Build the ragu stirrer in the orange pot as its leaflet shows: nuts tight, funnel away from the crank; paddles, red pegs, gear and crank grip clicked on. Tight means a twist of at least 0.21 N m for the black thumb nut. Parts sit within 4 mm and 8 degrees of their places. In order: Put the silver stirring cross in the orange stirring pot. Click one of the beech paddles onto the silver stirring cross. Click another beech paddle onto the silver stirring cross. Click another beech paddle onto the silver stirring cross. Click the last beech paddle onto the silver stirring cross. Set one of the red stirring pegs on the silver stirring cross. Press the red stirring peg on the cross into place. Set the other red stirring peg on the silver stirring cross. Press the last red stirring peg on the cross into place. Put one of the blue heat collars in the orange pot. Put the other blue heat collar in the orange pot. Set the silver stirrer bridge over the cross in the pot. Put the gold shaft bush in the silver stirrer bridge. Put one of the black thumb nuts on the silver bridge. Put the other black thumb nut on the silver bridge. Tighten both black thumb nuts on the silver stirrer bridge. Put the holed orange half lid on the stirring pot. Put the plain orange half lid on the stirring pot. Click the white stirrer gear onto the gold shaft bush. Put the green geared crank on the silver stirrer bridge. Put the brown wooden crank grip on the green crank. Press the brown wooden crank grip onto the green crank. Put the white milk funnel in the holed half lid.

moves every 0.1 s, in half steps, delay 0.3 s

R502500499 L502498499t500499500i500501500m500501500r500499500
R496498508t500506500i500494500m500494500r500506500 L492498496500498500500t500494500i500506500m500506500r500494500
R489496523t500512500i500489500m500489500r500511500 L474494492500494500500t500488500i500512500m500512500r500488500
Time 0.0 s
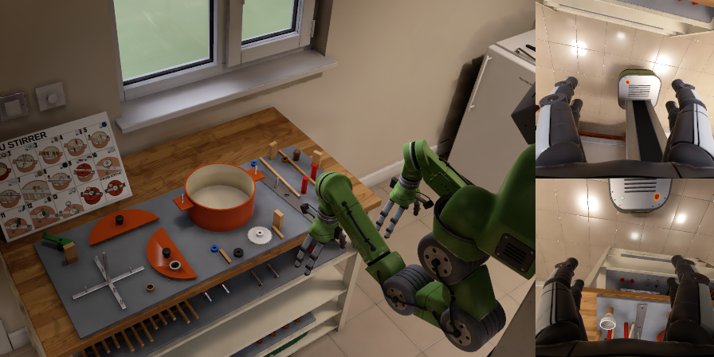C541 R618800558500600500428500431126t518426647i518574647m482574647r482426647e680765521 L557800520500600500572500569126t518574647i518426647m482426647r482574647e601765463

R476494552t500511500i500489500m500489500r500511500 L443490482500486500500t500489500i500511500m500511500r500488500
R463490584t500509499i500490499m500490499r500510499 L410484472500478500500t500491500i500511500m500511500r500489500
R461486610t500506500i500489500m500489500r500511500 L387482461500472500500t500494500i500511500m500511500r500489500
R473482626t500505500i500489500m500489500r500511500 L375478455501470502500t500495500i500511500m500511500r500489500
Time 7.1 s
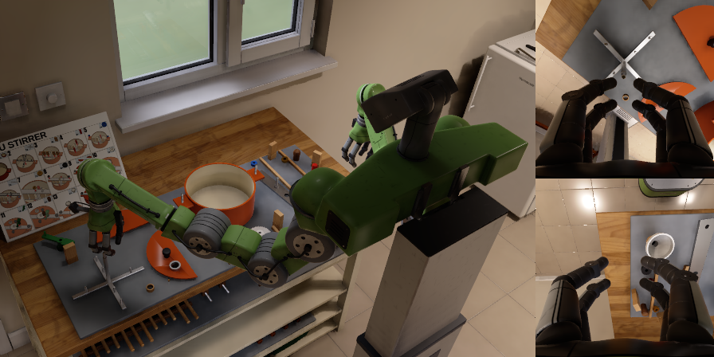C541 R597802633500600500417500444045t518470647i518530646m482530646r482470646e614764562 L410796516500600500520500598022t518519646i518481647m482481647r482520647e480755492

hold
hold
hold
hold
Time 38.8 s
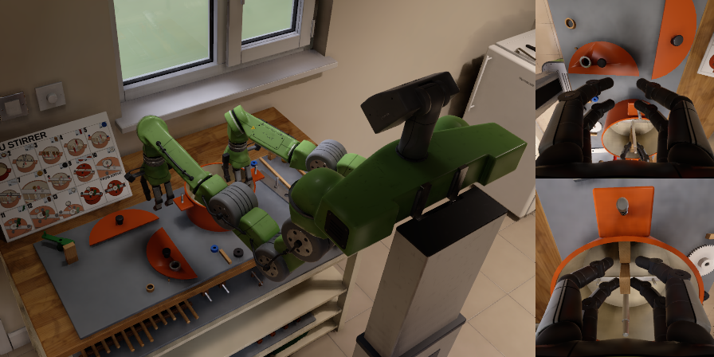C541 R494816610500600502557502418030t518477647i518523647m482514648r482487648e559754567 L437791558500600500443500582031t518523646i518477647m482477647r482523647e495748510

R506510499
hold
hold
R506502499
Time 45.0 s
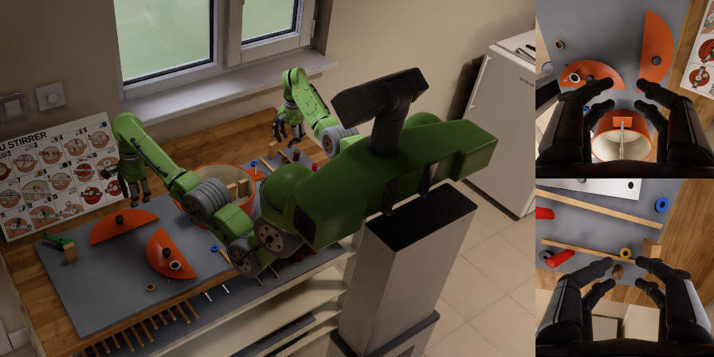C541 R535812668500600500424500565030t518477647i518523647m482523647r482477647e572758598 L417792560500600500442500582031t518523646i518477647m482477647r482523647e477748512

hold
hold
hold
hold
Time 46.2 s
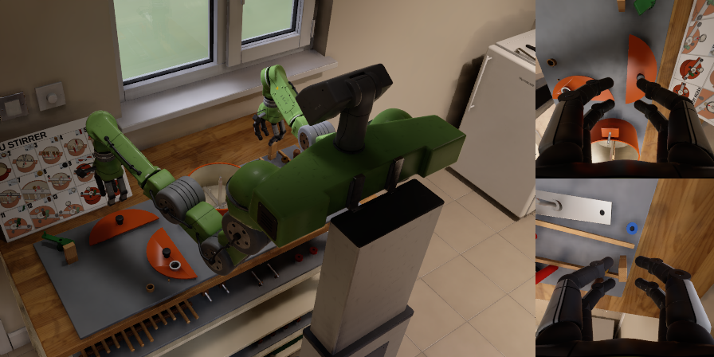C541 R521812669500600500423500564030t518477647i518523647m482523647r482477647e556759600 L404791561500600500442500581031t518523646i518477647m482477647r482523647e462748512

hold
hold
hold
hold
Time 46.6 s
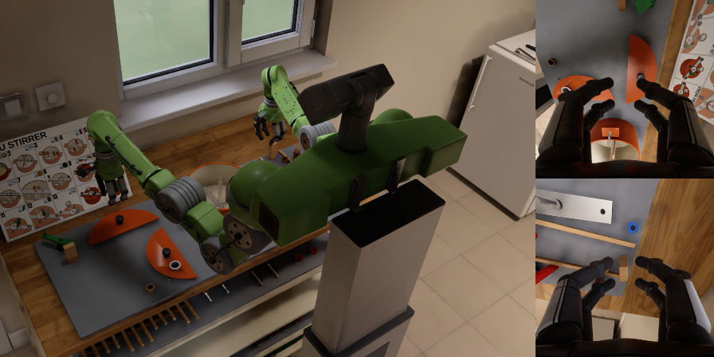C541 R522812669500600500424500564030t518477647i518523647m482523647r482477647e556759600 L404791561500600500442500582031t518523646i518477647m482477647r482523647e462748512

hold
hold
R504508498500502500500
R508518498500504500500
R508532498500504500500
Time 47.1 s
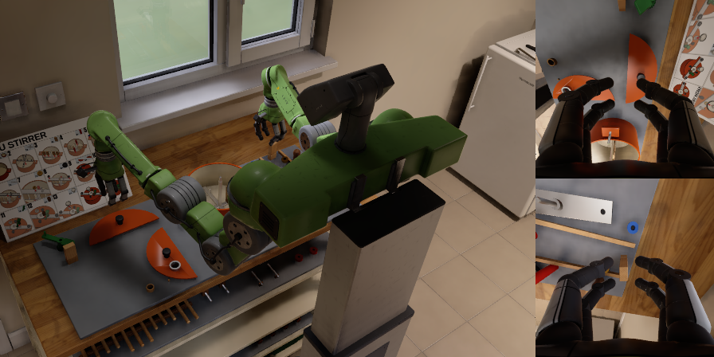C541 R522812669500600500424500564030t518477647i518523647m482523647r482477647e556759600 L404791561500600500442500581031t518523646i518477647m482477647r482523647e462748512

R507538497
R505536496500502500500
R504524498
R502512497
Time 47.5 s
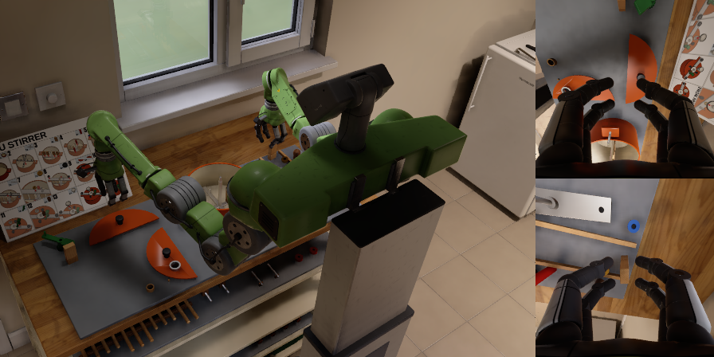C541 R522816669500600500425500566030t518477647i518523647m482523647r482477647e556760600 L404791561500600500442500582031t518523646i518477647m482477647r482523647e462748512

hold
hold
hold
Rm500489500r500511500
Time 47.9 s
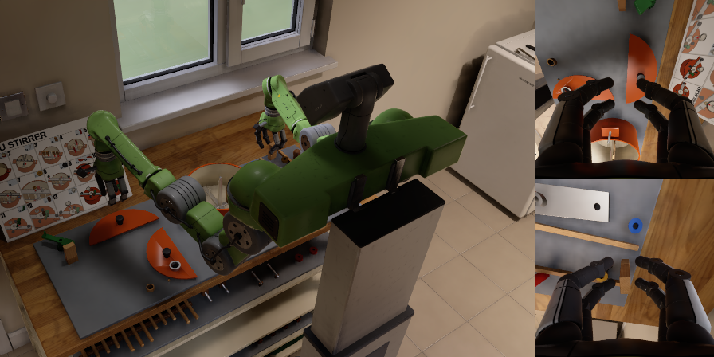C541 R523822670500600500426500567030t518477647i518523647m482523647r482477647e557761600 L404791561500600500442500582031t518523646i518477647m482477647r482523647e462748512

hold
Rm500489500r500512499
Rm500490499r500510499
Rm500487497r500514497
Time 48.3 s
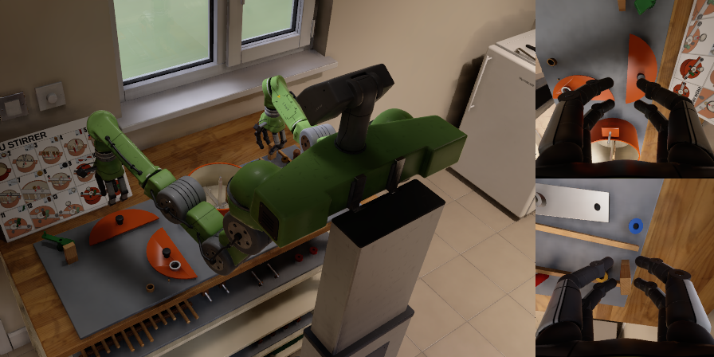C541 R523822669500600500425500567030t518477647i518523647m482519647r482482647e557761599 L404791561500600500442500582031t518523646i518477647m482477647r482523647e462748512

Rm500486496r500514496
hold
hold
Rm500486495
hold
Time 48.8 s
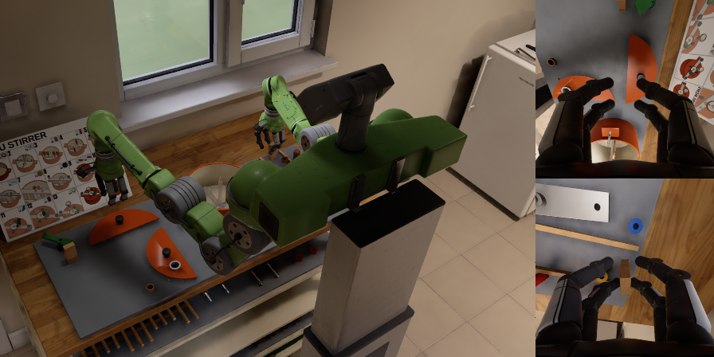C541 R523822669500600500425500567030t518477647i518523647m482514648r482487648e557761599 L404791561500600500442500582031t518523646i518477647m482477647r482523647e462748512

hold
R501482496500498500500
R497462491500492500500
R485446475502476501500
R472440452500456500500
R456436430498432499500
R443438417498414499500
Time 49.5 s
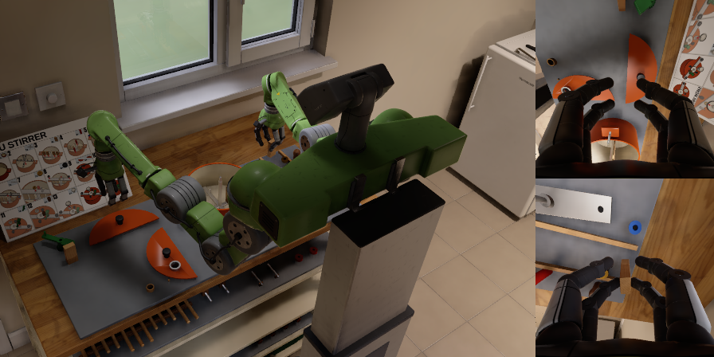C541 R522817669500600500422500563030t518477647i518523647m482514648r482487648e556761599 L404791561500600500442500582031t518523646i518477647m482477647r482523647e462748512

R437442408498406499500
R436444407498404499500
R437444408498402499500
R437442408498402499500
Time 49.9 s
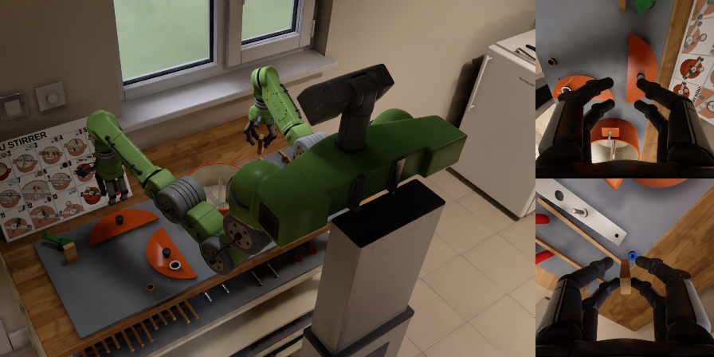C541 R512804654500600501401500514030t518477647i518523647m482514648r482487648e552764592 L404791561500600500442500581031t518523646i518477647m482477647r482523647e462747512

R437448408498404499500
R437454408498404499500
R437460408498404499500
R437464408498404499500
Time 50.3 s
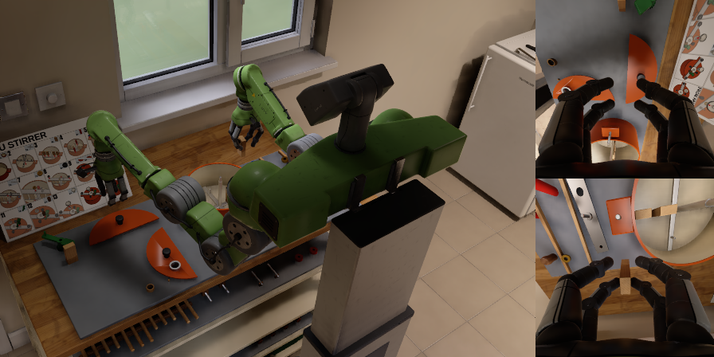C541 R497792634499600501416500445030t518477647i518523647m482514648r482487648e547758580 L404791561500600500442500582031t518523646i518477647m482477647r482523647e462747513

R439472409498404499500
R439482412498404499500
R439508412500406500500
R443534414499412502500e476502461 Le498502503
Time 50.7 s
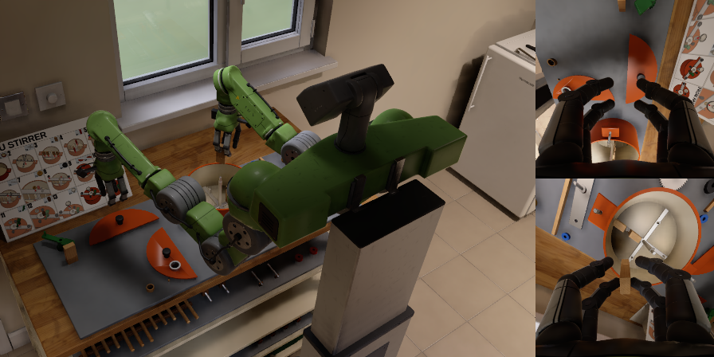C541 R483784614500600501474501404030t518477647i518523647m482514648r482487648e541749570 L404791561500600500442500582031t518523646i518477647m482477647r482523647e462747513

R456550430499428502500e482516470
R470560452499448502500
R485582475499472502500
R497592491499490502500
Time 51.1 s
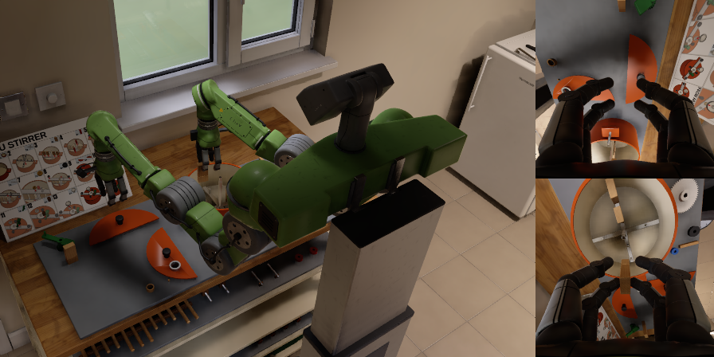C541 R470788596500600500541500409030t518477647i518523647m482514648r482487648e536745561 L404791561500600500442500581031t518523646i518477647m482477647r482523647e462748513

R504578498
R504550501
R504524501
hold
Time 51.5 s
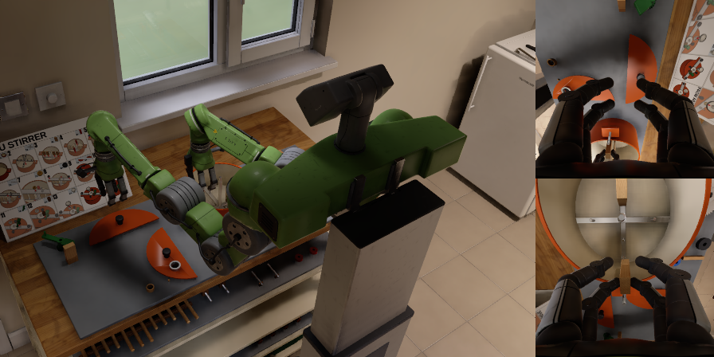C541 R466806591501600500557499418030t518477647i518523647m482514648r482487648e535755557 L404791561500600500442500582031t518523646i518477647m482477647r482523647e462748513

hold
hold
hold
hold
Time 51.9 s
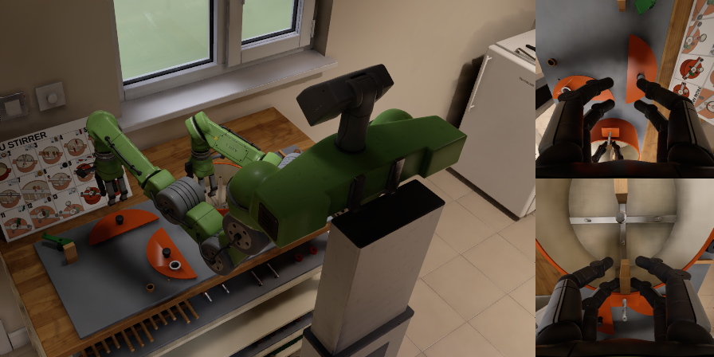C541 R466810591500600500557500418030t518477647i518523647m482514648r482487648e535760557 L404791561500600500442500582031t518523646i518477647m482477647r482523647e462748513

R504498501
R503498502
R503498502
hold
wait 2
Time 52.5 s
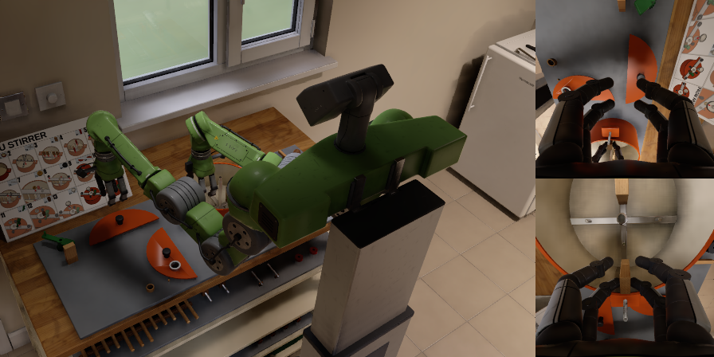C541 R466810591500600500557500418030t518477647i518523647m482514648r482487648e535760557 L404791561500600500442500582031t518523646i518477647m482477647r482523647e462748513

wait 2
R499506497503502499500
R496514495
R498516496503500499500
R501516498
R503522499
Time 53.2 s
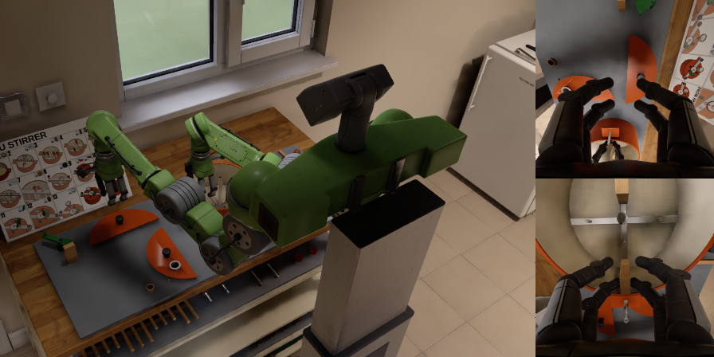C541 R466812591501600501556500417030t518477647i518523647m482514648r482487648e535760557 L404791561500600500442500582031t518523646i518477647m482477647r482523647e462748513

R504526501
R503522499
R503516499
R503510499
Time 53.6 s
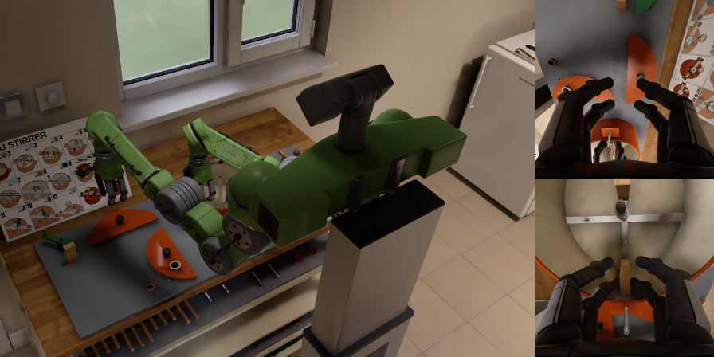C541 R465816591501600502556501417030t518477647i518523647m482514648r482487648e535762557 L404791561500600500442500581031t518523646i518477647m482477647r482523647e462748513

R504512498
hold
R504508498500500500500
hold
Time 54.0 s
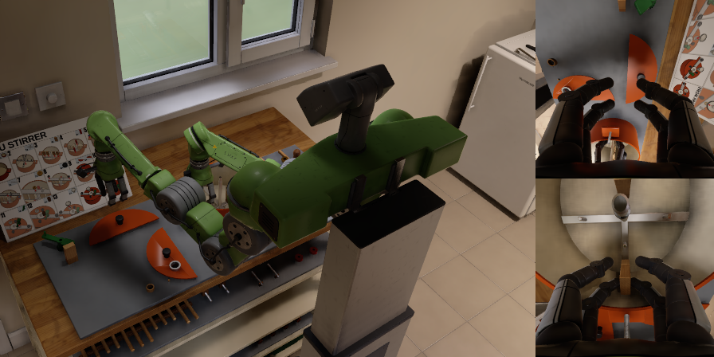C541 R465819591500600502556501417030t518477647i518523647m482514648r482487648e535764557 L404791561500600500442500582031t518523646i518477647m482477647r482523647e462748513

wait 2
R504502498
R504498498
R504496498
R504494498
hold
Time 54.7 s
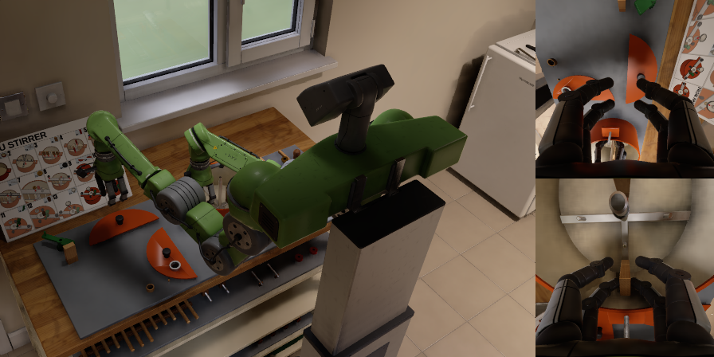C541 R465820591500600502556502417030t518477647i518523647m482514648r482487648e535765556 L404791561500600500442500581031t518523646i518477647m482477647r482523647e462748513

R504494498
hold
hold
hold
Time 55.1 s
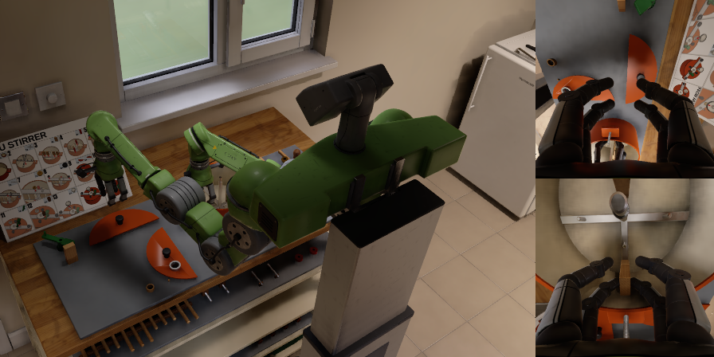C541 R466819591500600502556501417030t518477647i518523647m482514648r482487649e535765556 L404791561500600500442500581031t518523646i518477647m482477647r482523647e462748513

Rm500511500r500489500
Rr500491499
Rm500510499r500492498
Rm500506499r500493499
Rm500500499r500497500
Rm500498499r500499500
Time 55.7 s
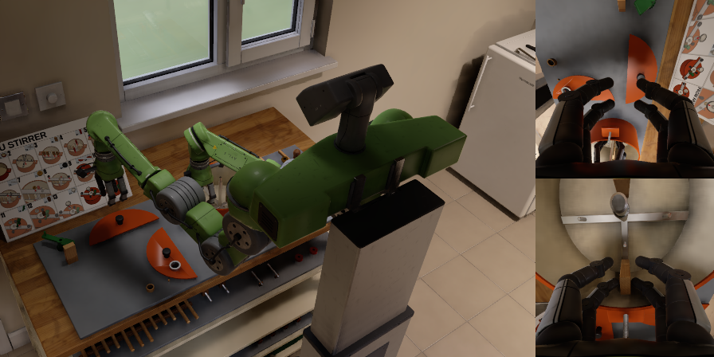C541 R465819591500600502556501417030t518477647i518523647m482520648r482481648e535764556 L404791561500600500442500582031t518523646i518477647m482477647r482523647e462748513

Rm500496500r500501500
hold
Rm500499500
R503498499m500501500
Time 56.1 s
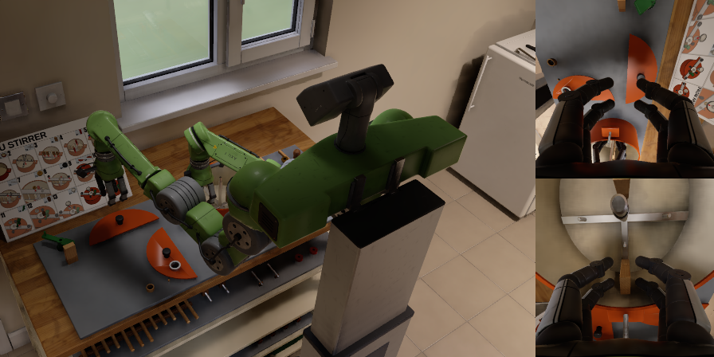C541 R466819591500600502556501417030t518477647i518523647m482523647r482476647e535764556 L404791561500600500442500582031t518523646i518477647m482477647r482523647e462748513

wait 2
R503482499 L491504489
R503462499m500501499 L475514476
R506432502 L450528456500498500500
R515412506 L428540438
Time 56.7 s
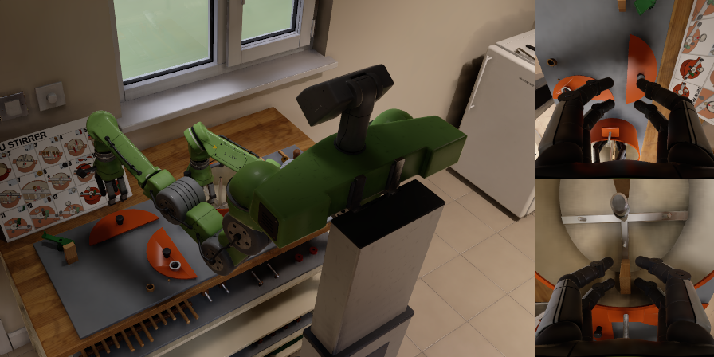C541 R466819591501600502556501417030t518477647i518523647m482522647r482477647e535764556 L404791561500600500442500582031t518523646i518477647m482477647r482523647e462748513

R538410522 L414548428502496501500
R565422543 L410552423501496503500
R588448559 L413550425501496503500
R605472570 L423548435
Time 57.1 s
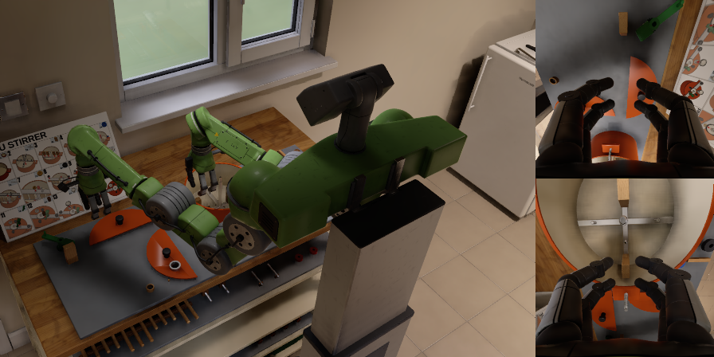C541 R467803592500600502556502417030t518477647i518523647m482523646r482477647e535758557 L391799550501600500441501581031t518523646i518477647m482477647r482523647e456750509

R613486576497500498500 L449540455501498503500
R615490577 L472530473
R616492575e551502525 L491516489
R616494575e547504527 Le500500500
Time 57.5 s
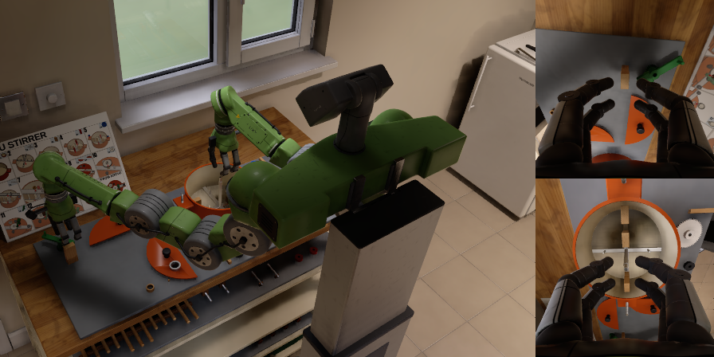C541 R486793605499600502556502417030t518477647i518523647m482523646r482477647e546753560 L373810535502600500439501579031t518523646i518477647m482477647r482523647e444752504

R609494571e541500528 L503498499
R597492564e535498527
R572496547498500499500e523498523
R546496529e513496516
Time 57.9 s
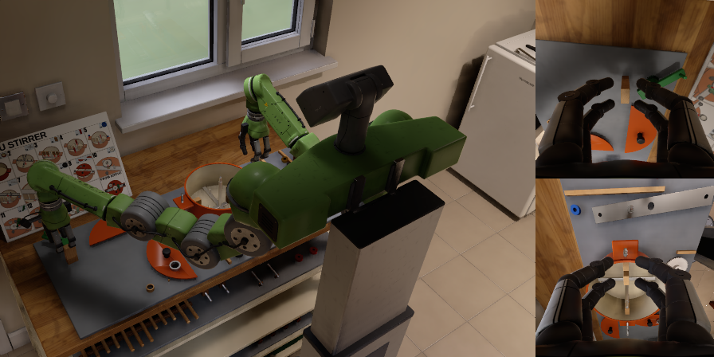C541 R510791622499600501556501417030t518477647i518523647m482523646r482477647e558753565 L370813533500600500439500579031t518523646i518477647m482477647r482523647e441753502

R523498513
hold
hold
hold
